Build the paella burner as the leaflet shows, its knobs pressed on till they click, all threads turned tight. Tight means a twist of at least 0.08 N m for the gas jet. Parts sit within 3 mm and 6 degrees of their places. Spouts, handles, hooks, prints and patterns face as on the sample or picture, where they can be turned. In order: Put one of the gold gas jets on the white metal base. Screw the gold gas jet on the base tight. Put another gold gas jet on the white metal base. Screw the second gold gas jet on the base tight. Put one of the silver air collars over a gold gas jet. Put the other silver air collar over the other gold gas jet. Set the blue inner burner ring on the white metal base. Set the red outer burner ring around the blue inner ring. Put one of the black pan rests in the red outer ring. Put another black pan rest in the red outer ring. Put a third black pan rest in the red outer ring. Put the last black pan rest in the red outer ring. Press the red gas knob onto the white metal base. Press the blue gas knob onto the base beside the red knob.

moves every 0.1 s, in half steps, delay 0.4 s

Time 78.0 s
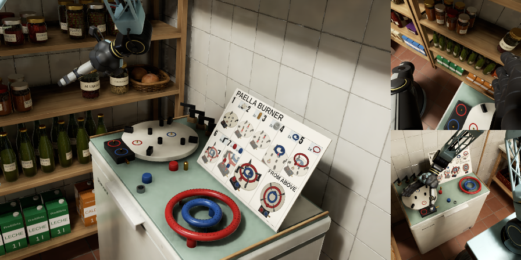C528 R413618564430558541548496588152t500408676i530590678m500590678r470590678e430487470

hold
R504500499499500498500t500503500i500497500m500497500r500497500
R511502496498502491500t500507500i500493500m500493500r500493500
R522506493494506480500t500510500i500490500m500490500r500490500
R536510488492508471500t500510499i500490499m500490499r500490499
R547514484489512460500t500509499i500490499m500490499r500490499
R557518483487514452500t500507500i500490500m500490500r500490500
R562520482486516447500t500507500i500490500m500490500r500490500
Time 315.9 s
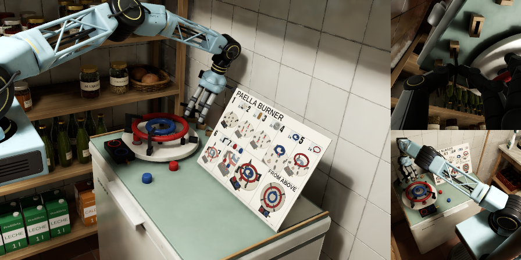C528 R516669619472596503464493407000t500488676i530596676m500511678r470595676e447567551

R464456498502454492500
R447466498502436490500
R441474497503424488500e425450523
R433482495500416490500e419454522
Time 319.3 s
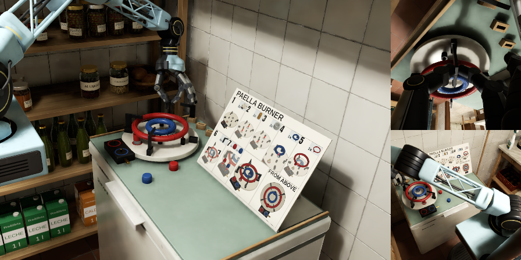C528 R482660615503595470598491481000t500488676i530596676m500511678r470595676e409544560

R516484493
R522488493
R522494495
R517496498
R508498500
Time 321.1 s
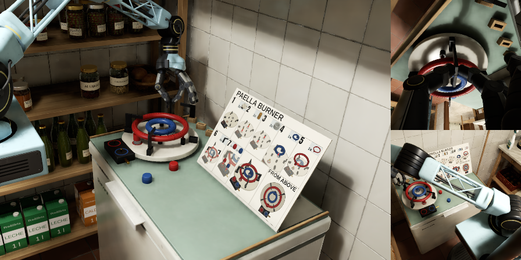C528 R483659614504595470598490482000t500488676i530596676m500511678r470595676e409542559

R500504500
hold
hold
hold
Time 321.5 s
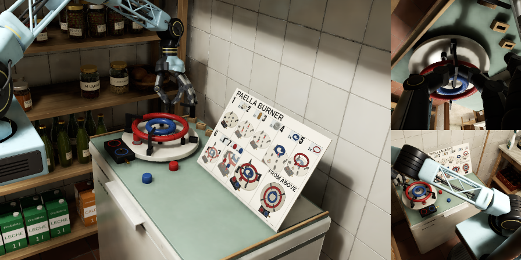C528 R482662614504596471598491482000t500488676i530596676m500511678r470595676e408544560

hold
R500504498
R500510500
R500516500
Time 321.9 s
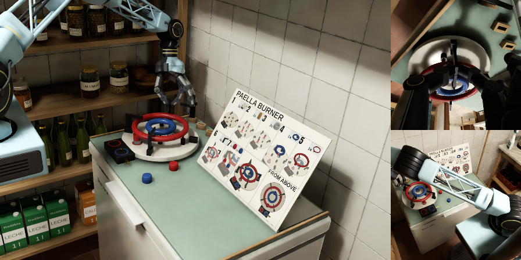C528 R482662614504596471598491482000t500488676i530596676m500511678r470595676e408544560

R500516500
R500514498
R500508498
R500504500
hold
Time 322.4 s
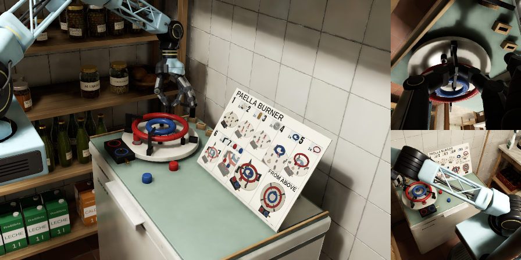C528 R482665614504595471598491482000t500488676i530596676m500511678r470595676e408546561

hold
hold
Rt500506498m500491497
R500502498t500501500m500499500
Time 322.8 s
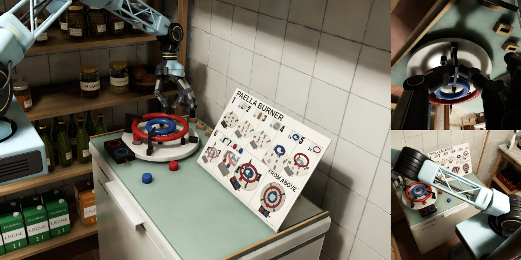C528 R482666614504596471598491482000t500488676i530596676m500511678r470595676e408546561

Rt500499500m500501500
hold
Rt500499499m500500499
Rt500498500i500502499r500502499
Rt500494500i500504498m500504500r500504498
Rt500491500i500515492m500508500r500516492
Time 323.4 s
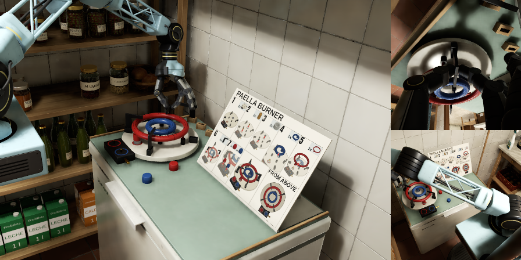C528 R482666614504596471598491482003t500487676i530596676m500513679r470595676e408546561

Rt500493500i500519489m500506500r500520489
Rt500496500i500518488m500503500r500516490
R500496500t500499500i500514490r500513490
R500490500i500509492r500509492
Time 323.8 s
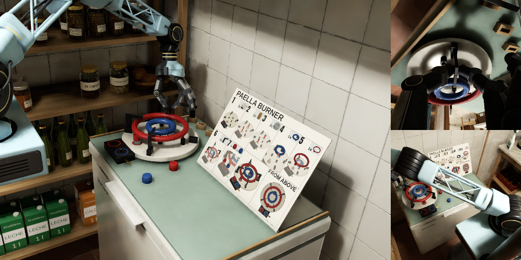C528 R482666614504596471598491482012t500482676i530601673m500517678r470601673e408546561

R500476500500502500500i500506495r500507494
R502462500500506498500
R509450506503516495500
R515448514506534491500
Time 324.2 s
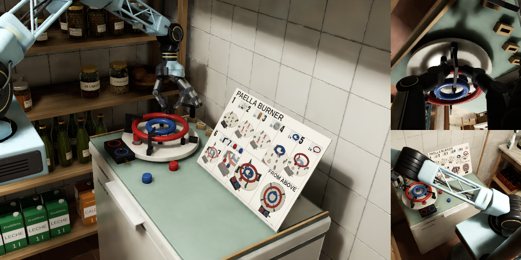C528 R482666614504596471598491482018t500478676i530620661m500520678r470619662e408546561

R526454522508554485500
R536468529511574480500r500501500
R541482534513588478500
R545494535515594479500
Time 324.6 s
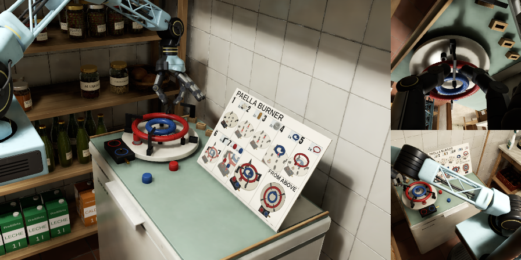C528 R483658615504596472596489474018t500478676i530625657m500520678r470624657e408542559

R545498535515594481500
R543502535515592481500e525544508
R541502536514590483500e523544505
R541514534514588485500e530546503
